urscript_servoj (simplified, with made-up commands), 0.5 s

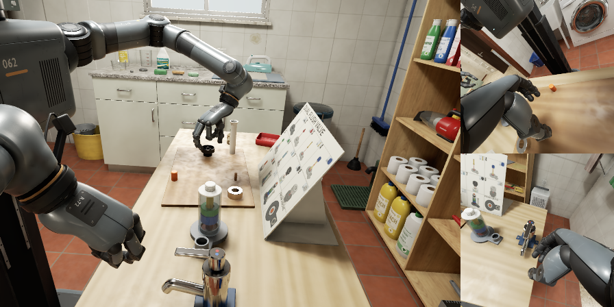R joints 60 121 -81 129 -75 33 -148, 409 -280 190, -16 36 -92, 97 -12 -21, 22, tips 17 28 124, 25 66 125, 6 66 125, -13 40 67. L joints 79 76 -88 97 134 -83 -110, 480 271 141, 1 -1 -100, 74 67 0, 67, tips 17 -5 124, 27 -88 124, 6 -88 125, -13 -40 66. Torso joints 668. Base. Camera 601 -622 520, -5 91 -42, 100 8 5
right: servoj([1.0425, 2.1111, -1.4083, 2.2450, -1.3071, 0.5721, -2.5902])
right: rq_move(197)
right: set_thumb([0.017, 0.028, 0.124])
right: set_index([0.025, 0.066, 0.125])
right: set_middle([0.006, 0.066, 0.125])
right: set_ring([-0.013, 0.040, 0.067])
left: servoj([1.3779, 1.3282, -1.5312, 1.6890, 2.3397, -1.4532, -1.9264])
left: rq_move(78)
left: set_thumb([0.017, -0.005, 0.124])
left: set_index([0.027, -0.088, 0.124])
left: set_middle([0.006, -0.088, 0.125])
left: set_ring([-0.013, -0.040, 0.066])
set_torso([0.668])
set_base([0.000, 0.000, 0.0000])

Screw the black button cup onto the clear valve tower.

right: servoj([1.0425, 2.1111, -1.4074, 2.2458, -1.3094, 0.5727, -2.5877])
right: set_index([0.026, 0.067, 0.125])
left: servoj([1.2340, 1.5713, -1.5767, 1.6230, 2.4431, -1.2418, -1.8447])
left: set_index([0.027, -0.088, 0.125])
set_base([0.000, 0.000, 0.0003])
